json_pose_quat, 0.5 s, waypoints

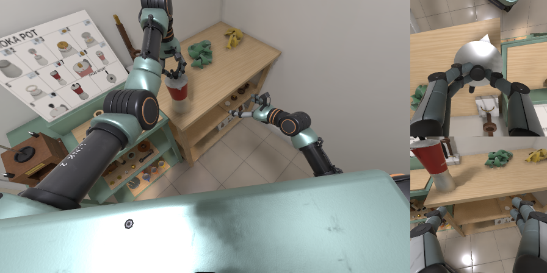R 523 -231 916, 78 44 -45, 49 -87 -1, 118, tips 0 -68 145, 12 67 146, -12 67 146. L 659 54 999, 1 -2 -100, -42 91 -2, 18, tips 0 18 144, 12 -18 146, -12 -16 146. Base. Camera 118 -9 1429, 46 -6 -88, -13 -99 0
{"right": {"position": [0.523, -0.231, 0.916], "rotation": [0.135, -0.825, -0.214, -0.505], "gripper": 0.118, "thumb": [0.000, -0.068, 0.145], "index": [0.012, 0.067, 0.146], "middle": [-0.012, 0.067, 0.146]}, "left": {"position": [0.659, 0.054, 0.999], "rotation": [0.002, -0.216, 0.976, -0.012], "gripper": 0.018, "thumb": [0.000, 0.018, 0.144], "index": [0.012, -0.018, 0.146], "middle": [-0.012, -0.016, 0.146]}, "base": [0.000, 0.000, 0.000]}

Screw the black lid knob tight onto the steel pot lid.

{"right": {"position": [0.522, -0.231, 0.916], "thumb": [0.000, -0.069, 0.145], "index": [0.012, 0.067, 0.147]}, "left": {"position": [0.659, 0.054, 0.989], "rotation": [0.002, -0.173, 0.985, -0.012], "gripper": 0.003, "thumb": [0.000, -0.002, 0.136], "index": [0.012, -0.002, 0.140], "middle": [-0.012, -0.001, 0.140]}}
